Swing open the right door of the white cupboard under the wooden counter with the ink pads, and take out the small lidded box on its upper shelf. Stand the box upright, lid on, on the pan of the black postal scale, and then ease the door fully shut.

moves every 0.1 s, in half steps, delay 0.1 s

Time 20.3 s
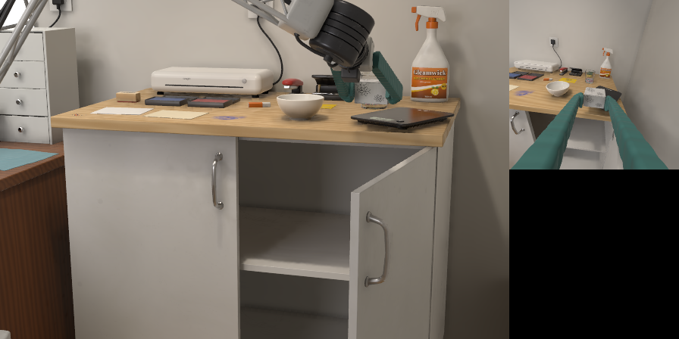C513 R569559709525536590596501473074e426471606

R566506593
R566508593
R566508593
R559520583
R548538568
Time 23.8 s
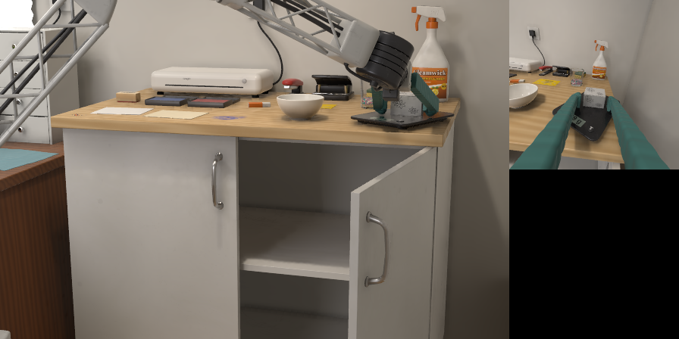C513 R592572742526534590596500472091e446489622

R492480477
R486464457498500500500
R483454439
R479452417494498502500
R478464405490496503500
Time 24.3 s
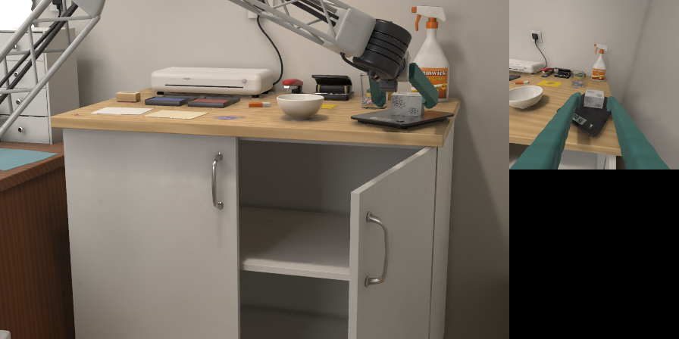C513 R589565731527535590596500471091e440482615

R479474395488492503500
R483490391486490505500
R485502389484490505500
R485506389482490505500
R487508389482490503500
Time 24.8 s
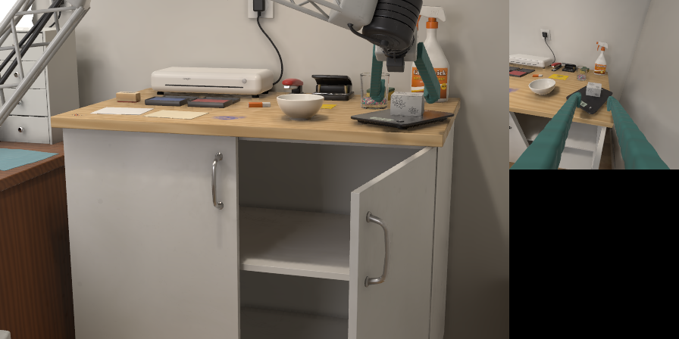C513 R584561704520546587597500477091e439480603

R487510389482488503500
R485510391482488503500
R487510391482488503500
R487508389482490503500
R487510389482490503500
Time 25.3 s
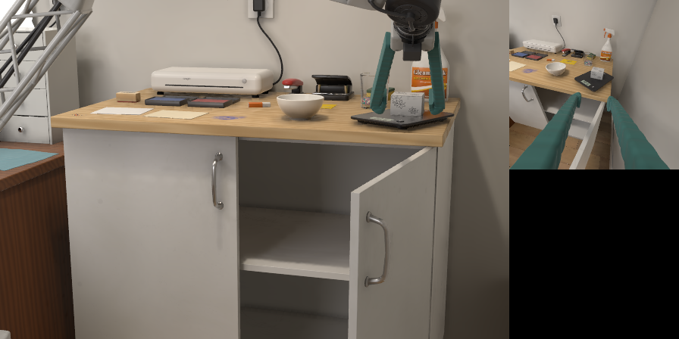C513 R581563674511559580599499487091e442482593

R485510389482490503500
R487512391482488503500
R487510389482488501500
R487510391482490501500
R485508389482490501500
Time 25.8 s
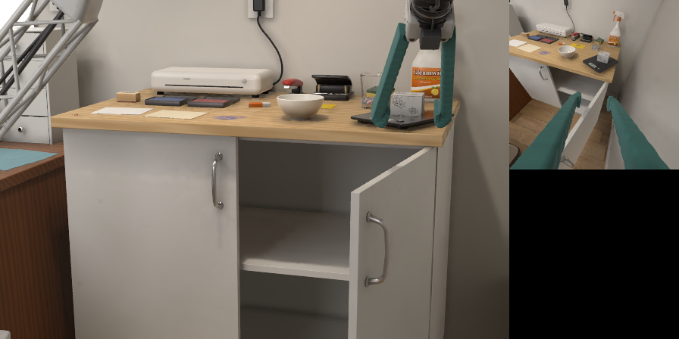C513 R577565645504570571600499495091e446486583

R487512391482488501500
R487516389482488501500
R485522393482488501500
R486536397482488501500
R488552403482486501500
